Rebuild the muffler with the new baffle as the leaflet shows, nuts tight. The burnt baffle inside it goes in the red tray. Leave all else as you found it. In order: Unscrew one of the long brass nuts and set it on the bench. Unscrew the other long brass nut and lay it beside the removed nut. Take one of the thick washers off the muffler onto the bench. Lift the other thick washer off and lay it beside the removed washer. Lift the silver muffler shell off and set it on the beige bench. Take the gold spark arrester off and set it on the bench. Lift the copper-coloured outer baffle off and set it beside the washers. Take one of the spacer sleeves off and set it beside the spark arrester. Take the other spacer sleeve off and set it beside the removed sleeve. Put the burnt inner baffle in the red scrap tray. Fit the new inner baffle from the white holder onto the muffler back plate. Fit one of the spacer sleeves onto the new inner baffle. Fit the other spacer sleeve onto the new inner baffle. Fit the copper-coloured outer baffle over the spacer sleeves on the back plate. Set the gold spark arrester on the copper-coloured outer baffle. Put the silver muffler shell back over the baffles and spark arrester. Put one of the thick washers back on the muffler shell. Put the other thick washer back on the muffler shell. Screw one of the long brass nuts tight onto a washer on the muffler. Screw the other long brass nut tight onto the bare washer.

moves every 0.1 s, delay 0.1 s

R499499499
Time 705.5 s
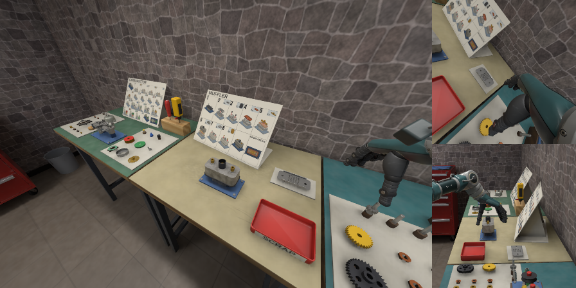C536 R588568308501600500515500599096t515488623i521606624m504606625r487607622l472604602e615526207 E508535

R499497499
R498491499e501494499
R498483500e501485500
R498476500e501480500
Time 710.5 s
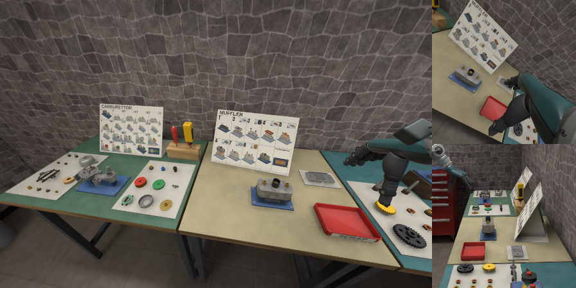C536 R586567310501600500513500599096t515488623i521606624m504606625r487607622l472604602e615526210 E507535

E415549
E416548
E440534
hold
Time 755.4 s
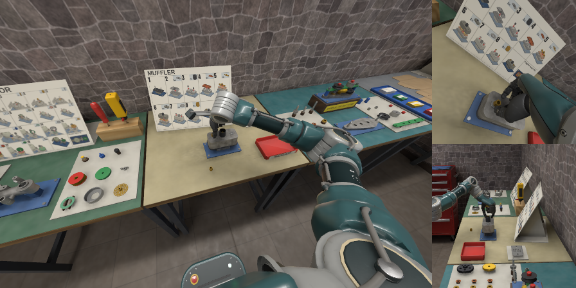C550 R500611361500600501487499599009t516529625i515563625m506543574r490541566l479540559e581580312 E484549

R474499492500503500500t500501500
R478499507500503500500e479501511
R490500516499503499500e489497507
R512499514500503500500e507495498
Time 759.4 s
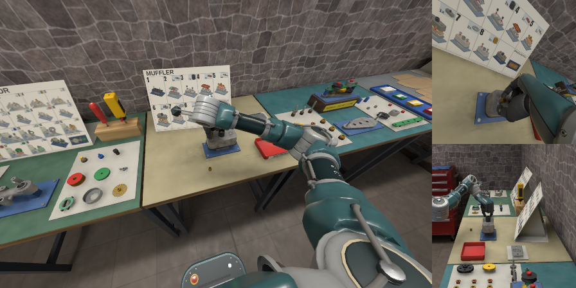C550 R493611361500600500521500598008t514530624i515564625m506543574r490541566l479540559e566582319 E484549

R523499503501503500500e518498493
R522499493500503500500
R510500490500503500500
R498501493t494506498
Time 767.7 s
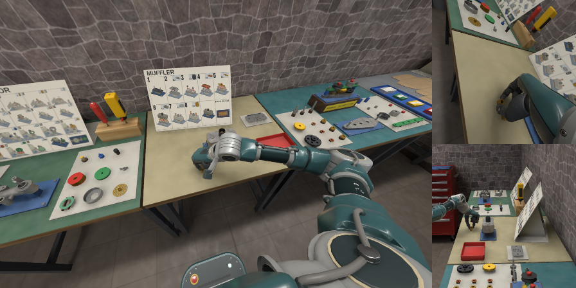C550 R486635331500600501414499550006t516531624i516560625m507545563r490543556l478542551e588590303 E484549

Ri499504500m500499505r500499504l501498503
Rt499500500m500499504r500498507l501498506
Rm500499507l500500504
R499496499m500500504r500500503l500499503
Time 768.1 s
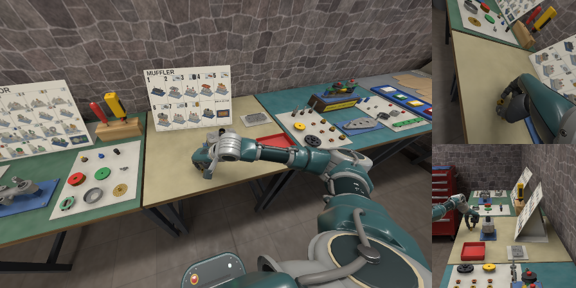C550 R486635331500600501414499550010t516529624i516564625m507544566r490541560l479540554e588590303 E484549

R499492499m499501504r500500502l500500502
R500489499m499500502r500500502
R500489499m500500502r500500502l500500502e503492502
R499493499m500500502r500500502
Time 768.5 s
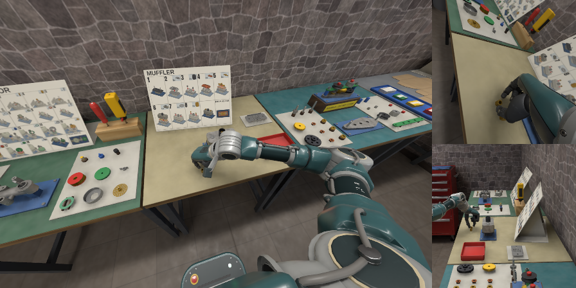C550 R486632331500600501414499551010t515529624i515565625m506544572r490541564l478540558e588588304 E484549

Rm500500502
Rm500500502
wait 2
Rt500495501i499506501
Rt500483502i499519502
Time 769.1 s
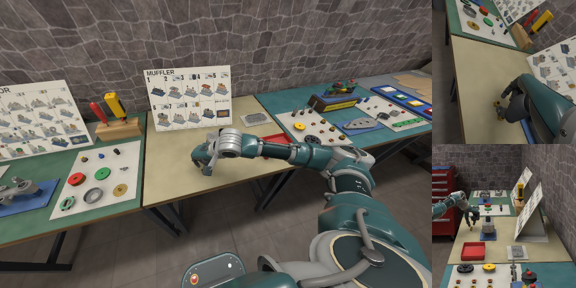C550 R486631331500600501414499551010t515529624i515565625m506543574r490541566l478540559e588587304 E484549

Rt500469501i499532500
Rt500465498i500534497
Rt500474497i501523496
hold
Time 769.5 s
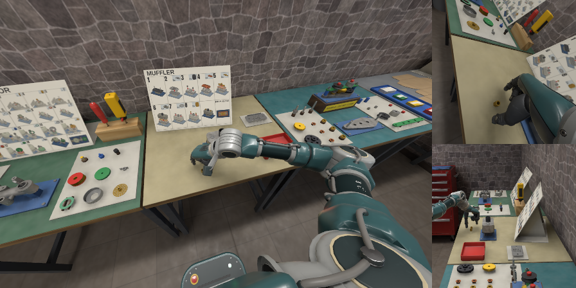C550 R486631331500600501414499551053t515501626i514595626m506544574r490541566l478540559e588587304 E484549

hold
hold
hold
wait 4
R500493500t500508501i500497501
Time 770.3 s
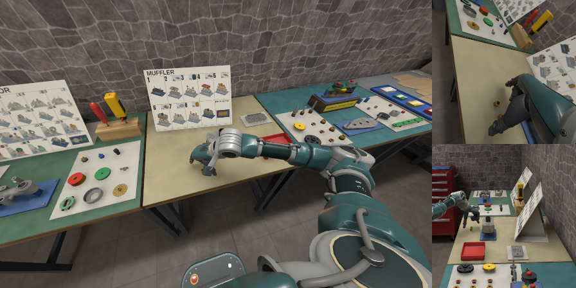C550 R486631331500600501414499551071t515488623i515604624m506544574r490541566l478540559e588587304 E484549

R501486502t500513501i500491501
R502483506t500515500i500488501
R502483509t500512495i500491500
R503485511t500512488
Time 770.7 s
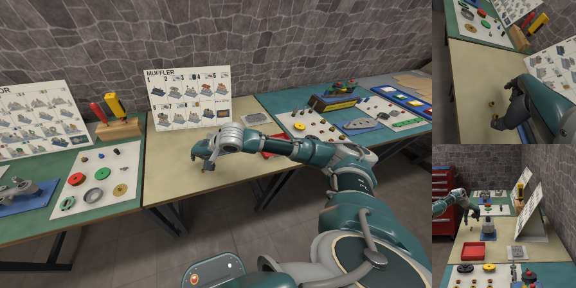C550 R487624334500600501414499551048t515504623i515591627m506544574r490541566l478540559e588584305 E484549

R504487512t501511484i500494491
R505488513t501509487i500490485
R505488514t501506493i501489483
R504489515t500504497i501491489
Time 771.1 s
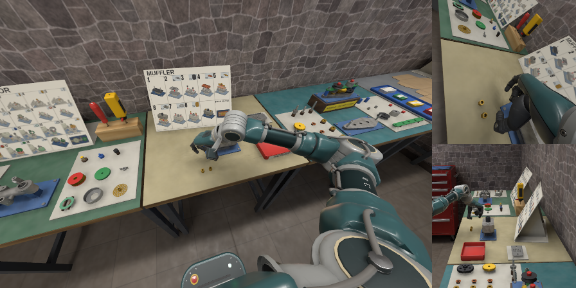C550 R489620339500600501414499550032t516516608i515581615m506544574r490541566l478540559e588582306 E484549

R504490515t500504499i500497495
R504489515t500504500i500497499
R505489514499500499500t500501500l501500500
R505489514t500502499i501496499m500500498r500500499l501500499
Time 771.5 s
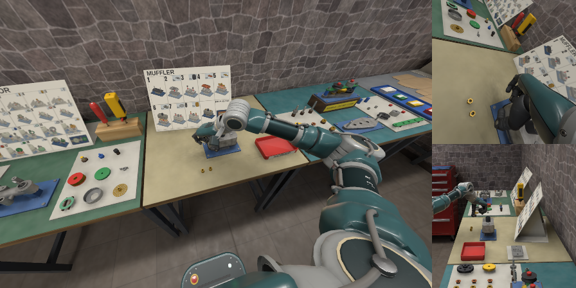C550 R491615346500600500414499551024t516520607i516575607m506544574r490541566l478540559e588580307 E484549

R505489515500500500500t500498500i500499500m499500500r500500501l501500501
R505489515t500501500i500498500m500500499r500500499l500499500
R505489514t500500501i500500501m500500501r500500501l500500501
R504489514t500501500i500498500
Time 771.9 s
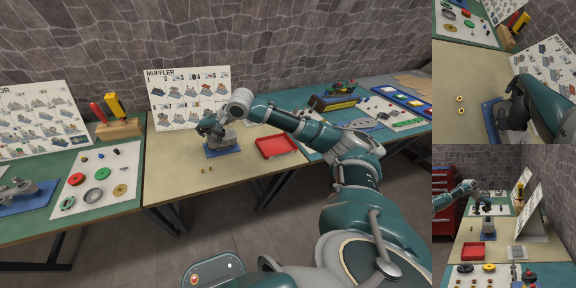C550 R494610352500600500414500550023t516520606i517573607m506544573r490541565l479539559e588578308 E484549

R504491515i500500501
R504495516i500501500
R505500514i500501500
R503508509
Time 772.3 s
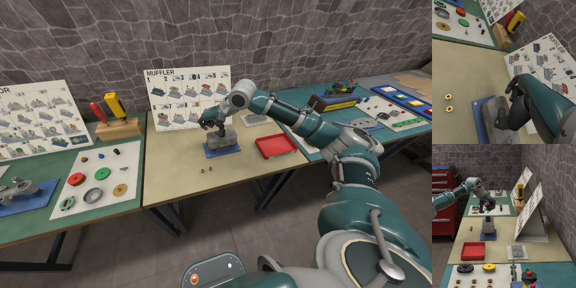C550 R496608359500600499414500550022t516521606i517573608m506544574r490541566l479539560e587576309 E484549

R501515503
R500519500
R500519499
R499517499
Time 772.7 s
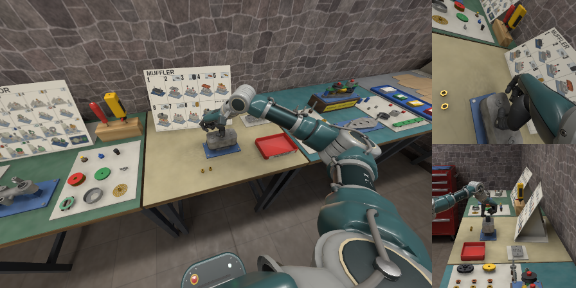C550 R497614361500600500414500550022t516521606i517573608m506544574r490541566l479539560e586579309 E484549

R499513498e500502499
R499507498e502499499
hold
hold
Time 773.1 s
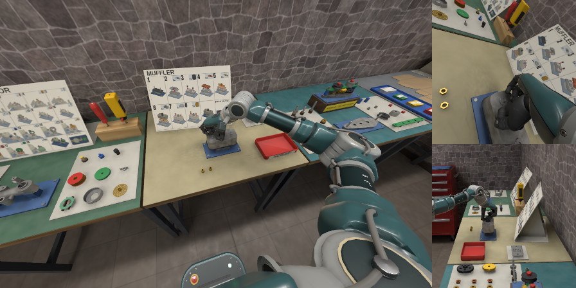C550 R496618362499600500414500550022t516521606i517573607m506544574r490541566l479539560e587579308 E484549

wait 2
Rt501505500i500496500
hold
Ri501496500
Ri500496501
Ri500496501
Rt500502501i500496501
Rt500503500i500495500
